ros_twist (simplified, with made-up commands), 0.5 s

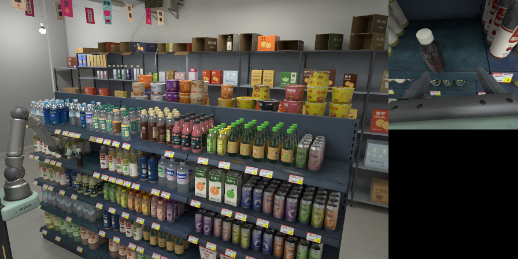R 527 53 132, 80 8 -59, 10 -100 0, 90. Base. Camera -850 -1835 896, 84 48 -25, 50 -87 0

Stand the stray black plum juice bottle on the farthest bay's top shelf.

twist: {linear: {x: 0.006, y: 0.085, z: -0.080}, angular: {x: 0.00, y: -0.01, z: 0.18}}
gripper: {position: 0.090}
cmd_vel: {linear: {x: 0.000, y: 0.000}, angular: {z: 0.000}}
